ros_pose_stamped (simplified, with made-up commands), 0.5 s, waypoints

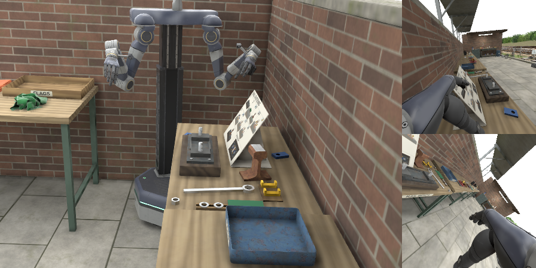R 419 -439 294, 34 -22 -91, 94 4 34, 96, tips 15 -12 123, 21 106 124, 4 106 125, -13 107 122, -28 104 102. L 420 268 311, 24 -62 -75, -94 6 -35, 96, tips 15 12 123, 23 -106 124, 6 -106 125, -10 -40 66, -21 -39 60. Base. Camera 2518 -669 820, -88 30 -36, 31 95 5
right_pose: {position: {x: 0.4193, y: -0.4392, z: 0.2938}, orientation: {x: 0.691, y: 0.692, z: 0.042, w: 0.205}}
right_gripper: {position: 0.0960}
right_thumb: {thumb_x: 0.0150, thumb_y: -0.0120, thumb_z: 0.1231}
right_index: {index_x: 0.0211, index_y: 0.1056, index_z: 0.1242}
right_middle: {middle_x: 0.0039, middle_y: 0.1063, middle_z: 0.1253}
right_ring: {ring_x: -0.0125, ring_y: 0.1067, ring_z: 0.1216}
right_little: {little_x: -0.0281, little_y: 0.1044, little_z: 0.1022}
left_pose: {position: {x: 0.4199, y: 0.2681, z: 0.3105}, orientation: {x: 0.597, y: -0.720, z: 0.335, w: 0.112}}
left_gripper: {position: 0.0960}
left_thumb: {thumb_x: 0.0151, thumb_y: 0.0123, thumb_z: 0.1230}
left_index: {index_x: 0.0232, index_y: -0.1055, index_z: 0.1243}
left_middle: {middle_x: 0.0059, middle_y: -0.1061, middle_z: 0.1253}
left_ring: {ring_x: -0.0098, ring_y: -0.0399, ring_z: 0.0661}
left_little: {little_x: -0.0209, little_y: -0.0386, little_z: 0.0604}
base: {forward: 0.0000, left: 0.0000, turn_left: 0.000}

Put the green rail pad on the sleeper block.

right_pose: {position: {x: 0.4199, y: -0.4399, z: 0.2933}, orientation: {x: 0.691, y: 0.692, z: 0.043, w: 0.204}}
left_pose: {position: {x: 0.4204, y: 0.2673, z: 0.3105}, orientation: {x: 0.597, y: -0.720, z: 0.335, w: 0.111}}
left_thumb: {thumb_x: 0.0150, thumb_y: 0.0119, thumb_z: 0.1231}
left_index: {index_x: 0.0231, index_y: -0.1056, index_z: 0.1243}
left_middle: {middle_x: 0.0060, middle_y: -0.1062, middle_z: 0.1253}
left_ring: {ring_x: -0.0104, ring_y: -0.0397, ring_z: 0.0661}
left_little: {little_x: -0.0216, little_y: -0.0388, little_z: 0.0611}
base: {forward: 0.0191, left: 0.0992, turn_left: -0.271}
